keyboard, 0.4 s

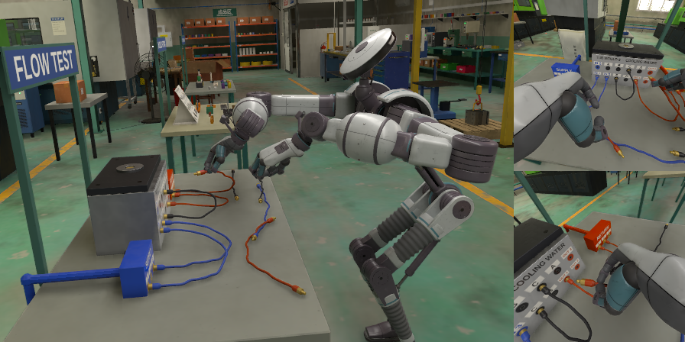R -208 510 1741, -47 78 -41, -40 22 89, 0, tips 25 46 134, 28 66 136, 9 56 78. L 8 466 1529, -24 83 50, 89 -1 45, 10, tips 24 -37 133, 26 -79 135, 9 -54 93. Base. Camera 667, -1 28 96, 100 5 0

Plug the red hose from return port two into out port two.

R> a30 f34 w24 k3 e15 thumb 0 1 -1 index 0 -1 -1
